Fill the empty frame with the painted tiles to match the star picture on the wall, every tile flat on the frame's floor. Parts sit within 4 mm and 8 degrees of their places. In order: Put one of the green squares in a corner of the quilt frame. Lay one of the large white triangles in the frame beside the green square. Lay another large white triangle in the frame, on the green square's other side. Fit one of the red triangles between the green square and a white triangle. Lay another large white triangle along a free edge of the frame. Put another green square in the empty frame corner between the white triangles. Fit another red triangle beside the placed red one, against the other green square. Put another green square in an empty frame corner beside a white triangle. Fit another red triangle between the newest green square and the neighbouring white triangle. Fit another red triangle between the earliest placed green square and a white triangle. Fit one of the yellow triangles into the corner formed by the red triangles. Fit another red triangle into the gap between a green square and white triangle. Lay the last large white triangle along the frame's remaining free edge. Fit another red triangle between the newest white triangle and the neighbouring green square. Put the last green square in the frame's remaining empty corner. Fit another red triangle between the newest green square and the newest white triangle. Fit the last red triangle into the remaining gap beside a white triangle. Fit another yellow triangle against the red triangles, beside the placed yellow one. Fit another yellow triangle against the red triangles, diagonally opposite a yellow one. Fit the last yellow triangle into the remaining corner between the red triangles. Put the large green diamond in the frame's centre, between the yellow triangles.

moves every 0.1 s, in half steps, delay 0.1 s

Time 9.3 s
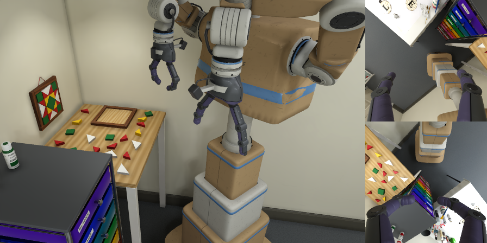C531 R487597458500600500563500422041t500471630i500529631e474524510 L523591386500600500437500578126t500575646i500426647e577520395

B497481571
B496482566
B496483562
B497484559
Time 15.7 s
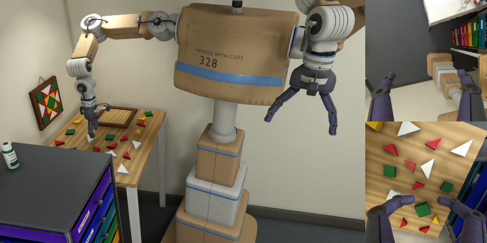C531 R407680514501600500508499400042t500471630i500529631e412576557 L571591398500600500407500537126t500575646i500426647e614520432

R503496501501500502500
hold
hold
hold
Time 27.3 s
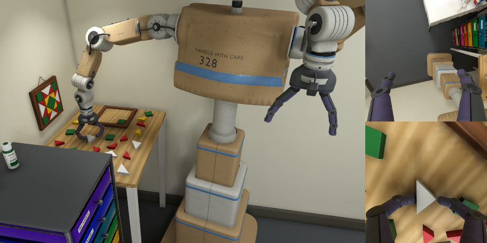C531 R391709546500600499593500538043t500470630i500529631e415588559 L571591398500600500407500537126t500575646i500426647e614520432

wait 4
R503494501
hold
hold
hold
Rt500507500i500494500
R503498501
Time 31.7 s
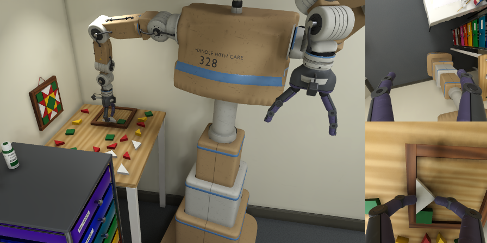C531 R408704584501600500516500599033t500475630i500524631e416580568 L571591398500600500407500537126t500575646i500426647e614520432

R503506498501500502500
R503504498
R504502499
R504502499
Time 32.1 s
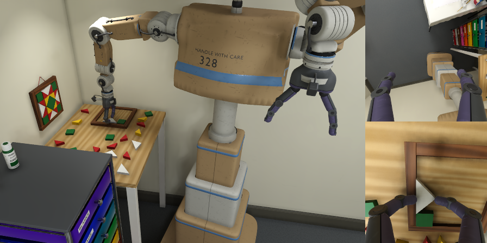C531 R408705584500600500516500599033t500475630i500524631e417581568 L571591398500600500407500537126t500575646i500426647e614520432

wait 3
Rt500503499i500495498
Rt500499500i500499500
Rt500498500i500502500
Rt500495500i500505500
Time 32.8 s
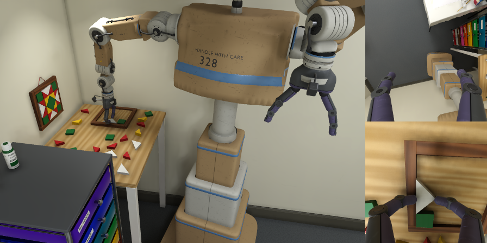C531 R408706583500600500516500599033t500474630i500524631e417582568 L571591398500600500407500537126t500575646i500426647e614520432

Rt500497500i500506500
Ri500504500
hold
R501496502i500500499
hold
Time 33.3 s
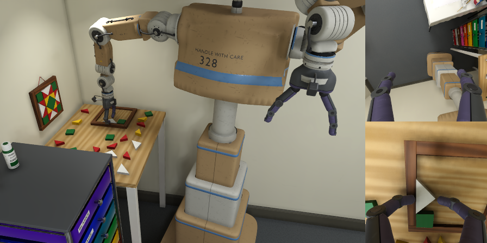C531 R408706583500600500516500599042t500471630i500529631e417582568 L571591398500600500407500537126t500575646i500426647e614520432

hold
R503490501
R503478501
R504466492500502500500
R509454477500506500500
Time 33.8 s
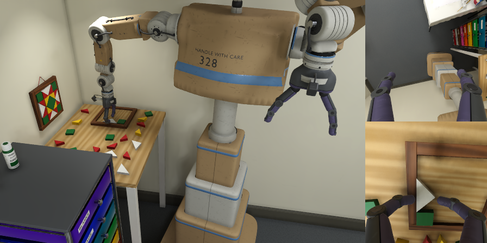C531 R408704583500600500516500599041t500471630i500528630e416580567 L571591398500600500407500537126t500575646i500426647e614520432

R516458448500512500500
R528476415500520500500
R533492390499526498500
R531498379499528498500
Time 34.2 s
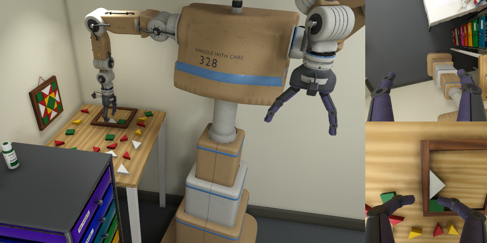C531 R411697572499600500525500597041t500471630i500529630e414571565 L571591398500600500407500537126t500575646i500426647e614520432

R519498373500530500500
R502498369500530500500
R496496366500532500500
R504496368502530499500
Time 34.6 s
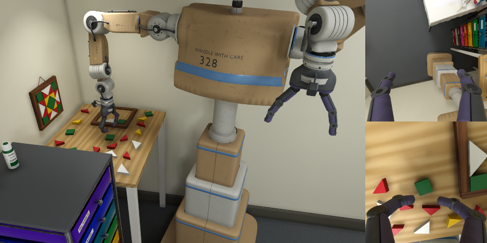C531 R415697546500600500545501589041t500471630i500529630e414573563 L571591398500600500407500537126t500575646i500426647e614520432

R518498368502530499500
R532498371500530500500
R548498373500532500500e505578432
R560498381500530500500
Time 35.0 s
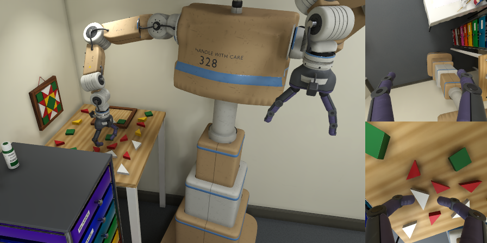C531 R418697517500600499564500577041t500471630i500529630e414587556 L571591398500600500407500537126t500575646i500426647e614520432

R572506388501530502500
R578518401501528502500
R570520420500524500500
R547516448500516500500
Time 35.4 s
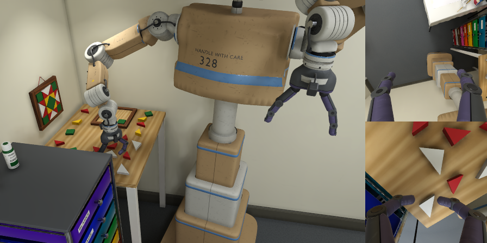C531 R432699494500600500579500561041t500471630i500529630e418603539 L571591398500600500407500537126t500575646i500426647e614520432

R525508472500508500500
R511502491
hold
R501498502500500500500
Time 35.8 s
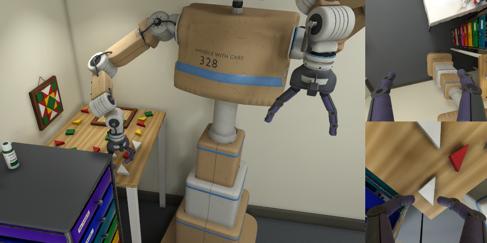C531 R438702486500600500584500555041t500471630i500529630e421608532 L571591398500600500407500537126t500575646i500426647e614519432

hold
hold
R502506503
R501518504
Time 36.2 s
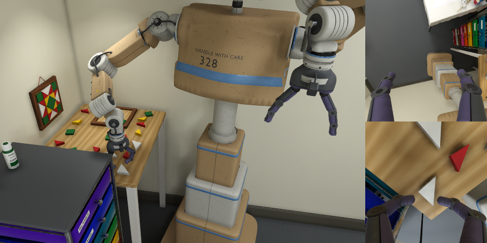C531 R438702486500600500584500555041t500471630i500529630e421608531 L571591398500600500407500537126t500575646i500426647e614520432

R501524504
R501524502
R501518502
R502510503
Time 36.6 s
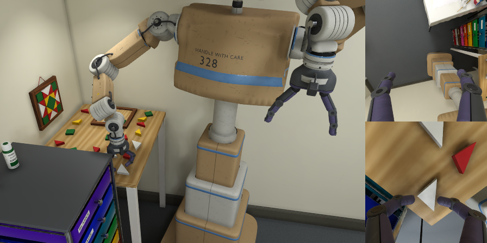C531 R438707486501600500584499555041t500471630i500529630e423610531 L571591398500600500407500537126t500575646i500426647e614520432

hold
R503498501
hold
hold
Rt500506500i500495500
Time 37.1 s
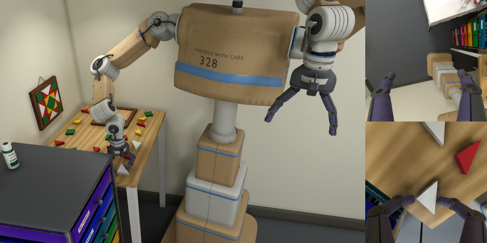C531 R438709486500600500584500555041t500471630i500529630e423611531 L571591398500600500407500537126t500575646i500426647e614520432

hold
Ri500495500
Rt500502500i500495500
Rt500499499i500498499
Rt500501498i500495498
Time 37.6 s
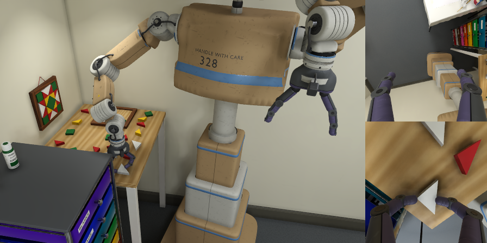C531 R438708486500600500584500555033t500475631i500525631e423611531 L571591398500600500407500537126t500575646i500426647e614520432

Rt500504497i500492496
Ri500493497
R501490502t500506498i500491497
R501478502
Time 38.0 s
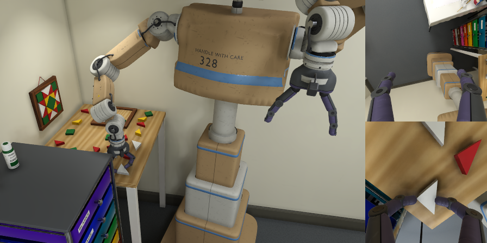C531 R438708486501600500584500555033t500475630i500524630e423611531 L571591398500600500407500537126t500575646i500426647e614520432

R498464508
R489452519500504500500
R470456541500510500500
R444470568500516500500
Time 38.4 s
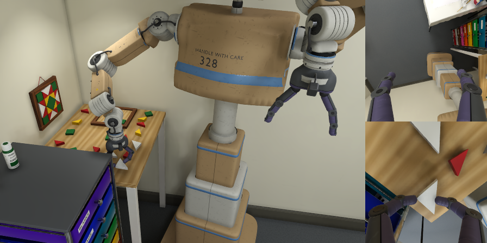C531 R436701489500600499585500553033t500475630i500524631e421608534 L571591398500600500407500537126t500575646i500426647e614520432

R430486594500520500500
R432494607500522500500
R440496619500524500500
R449496627500526500500
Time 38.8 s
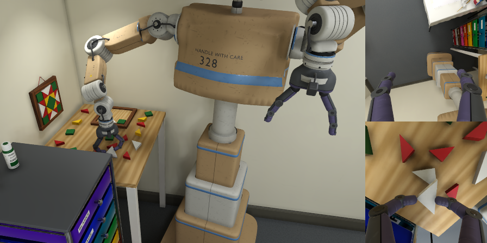C531 R422699509500600500592500540033t500475630i500524631e415596549 L571591398500600500407500537126t500575646i500426647e614520432

R468496629500524500500
R482496632500524500500
R496496635500524500500
R508496632498524501500
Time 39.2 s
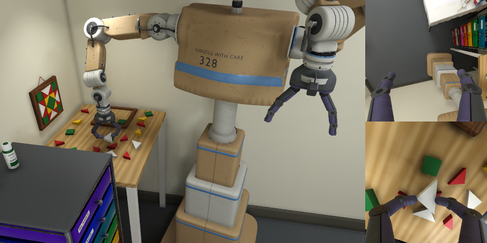C531 R415699536500600501597500523033t500475630i500524631e414580561 L571591398500600500407500537126t500575646i500426647e614520432

R522496632498524501500
R536496627497524499500
R548496627498526501500
R556496621498524501500
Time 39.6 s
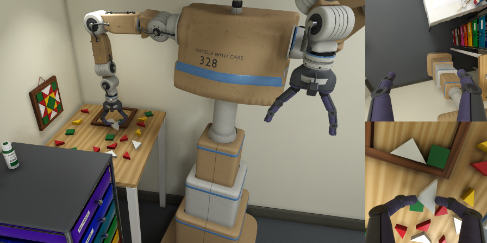C531 R420698564500600500600500505032t500475630i500524631e414572564 L571591398500600500407500537126t500575646i500426647e614520432

R546502616498524501500
R519508619500524500500
R498512602500518500500
R494510571498512501500
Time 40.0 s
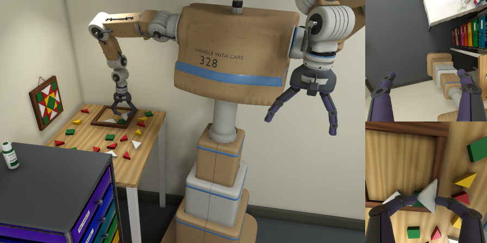C531 R426700589501600500599499487032t500475630i500524631e416577569 L571591398500600500407500537126t500575646i500426647e614520432

R498506537
R503502515501504502500
hold
R502498499
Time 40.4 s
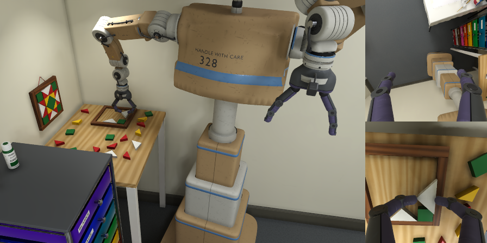C531 R425701596500600500599500483032t500475630i500524631e419582572 L571591398500600500407500537126t500575646i500426647e613520432

hold
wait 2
R500498500
hold
hold
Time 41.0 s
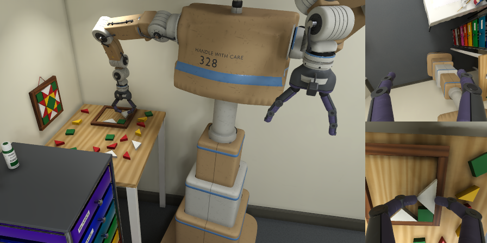C531 R425702596500600500599500483032t500475630i500524631e419582572 L571591398500600500407500537126t500575646i500426647e614520432

R503498501
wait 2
R503500501
R504504502
R504508502
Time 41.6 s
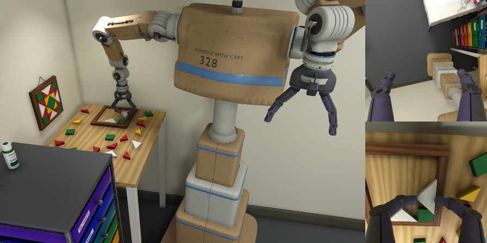C531 R425702596500600500599500483032t500475630i500523631e419582572 L571591398500600500407500537126t500575646i500426647e614520432

R503508501
R503508501
R503508501t500504499i500493498
R503506501t500503500i500496499
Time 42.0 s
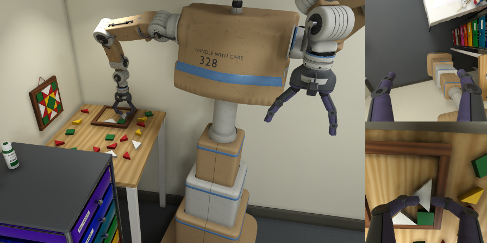C531 R425704596500600500599500483020t500480628i500516628e419584572 L571591398500600500407500537126t500575646i500426647e614520432

R506504501t500501502i500498503
R504502502t500502502i500499503
Rt500503502i500498503
Rt500505501i500496501
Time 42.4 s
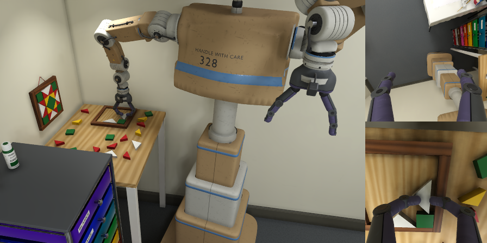C531 R425706596500600500599500483014t500483629i500514630e420585573 L571591398500600500407500537126t500575646i500426647e614520432

R503498501i500495500
R503492501t500495500i500508500
R503480501t500492500
R501468502500494500500t500494500i500508500
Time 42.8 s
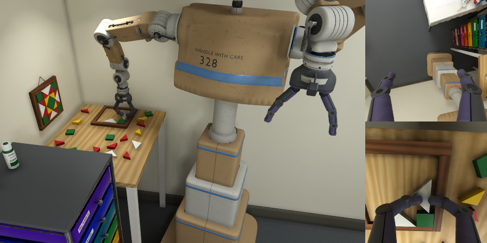C531 R425705596500600500599500483014t500483630i500514631e420585572 L571591398500600500407500537126t500575646i500426647e613520432

R501464502500484500500t500499500
R500468500500464500500
R498482501500440500500
R497494502500420500500
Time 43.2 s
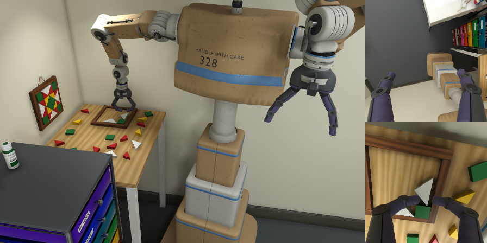C531 R425699596500600501600500502023t500480630i500519631e418580571 L571591398500600500407500537126t500575646i500426647e614520432

R495498503499410498500
R495498503499402498500
R497496502498400501500
R496496501498406501500
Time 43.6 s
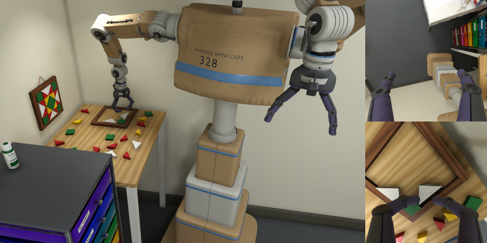C531 R424699596500600500577500564022t500480630i500519631e418579571 L571591398500600500407500537126t500575646i500426647e614520432

R496498501500410500500
R497500502500424500500
R499502503500446500500
R501504502500470500500
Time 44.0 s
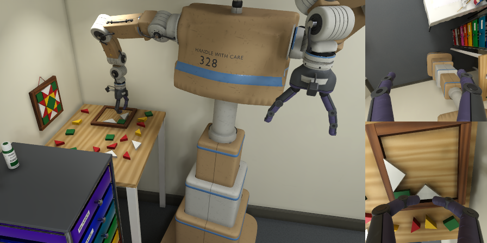C531 R423699596500600500527500596022t500480630i500519631e418579571 L571591398500600500407500537126t500575646i500426647e614520432

hold
R503498501500496500500
hold
hold
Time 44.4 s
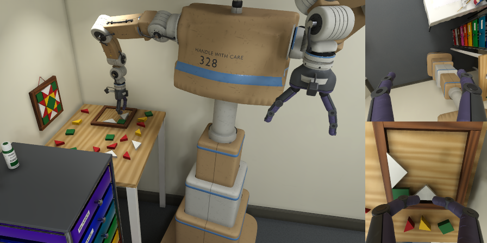C531 R422699596501600500518500598022t500480630i500519631e418580571 L571591398500600500407500537126t500575646i500426647e614520432

R498502501
R496506501499502503500
R494508502
R492508503
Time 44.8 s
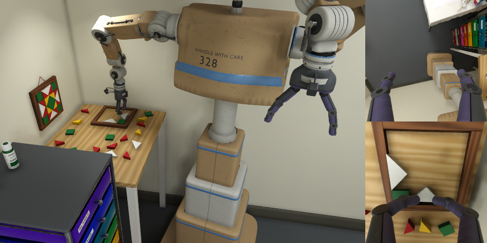C531 R422701596500600500518500598022t500480630i500519631e418581571 L571591398500600500407500537126t500575646i500426647e614520432

R492508503
R494510502
R498514501
R501516502
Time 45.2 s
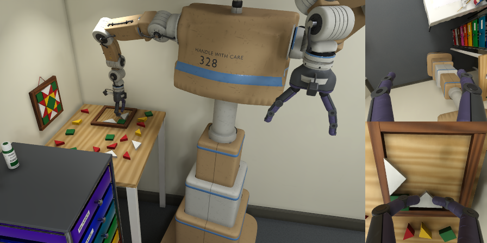C531 R420703597500600500519500598022t500480630i500519631e419583572 L571591398500600500407500537126t500575646i500426647e614520432

R501514502
R503510501
hold
R506498501
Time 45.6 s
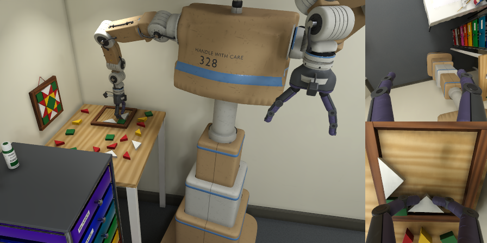C531 R420707597500600500519500598022t500480630i500519631e420586572 L571591398500600500407500537126t500575646i500426647e614520432

R510496501
R513496501
R514498500
R514498500
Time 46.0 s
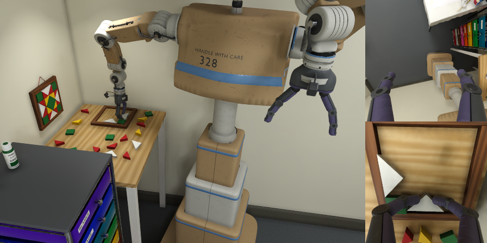C531 R421706597499600500519500598023t500480630i500519631e420586572 L571591398500600500407500537126t500575646i500426647e614520432

R512498499
R507496500
R503494501
R500490500
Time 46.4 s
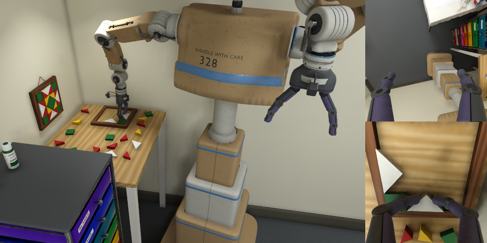C531 R423706596499600500519500598023t500480630i500519631e420586572 L571591398500600500407500537126t500575646i500426647e614520432

R498482501
R498476501
R501476502
R503478501
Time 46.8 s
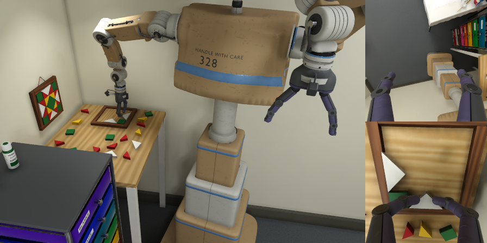C531 R422703596499600500519500598023t500480630i500519631e419584572 L571591398500600500407500537126t500575646i500426647e614520432

R503486501
hold
hold
hold
R503484501t500496500i500504500
